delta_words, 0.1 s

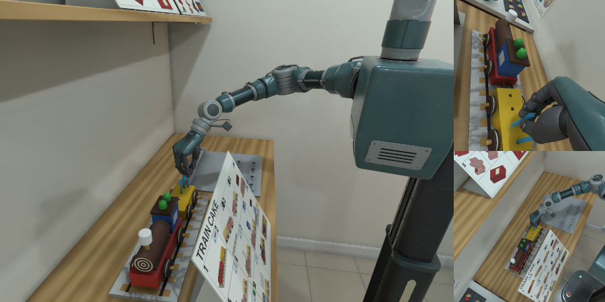R -119 463 804, -5 100 -6, -66 -7 -75, 0, tips 15 38 124, 24 52 126, 6 51 125, -10 40 62, -22 40 56. Base. Camera 615, 1 43 90, 100 -3 0

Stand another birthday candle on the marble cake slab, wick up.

R left 13 down 3 near 34 ccw 2t500504499i499497499m500498499r500500500l500500500 B500500500
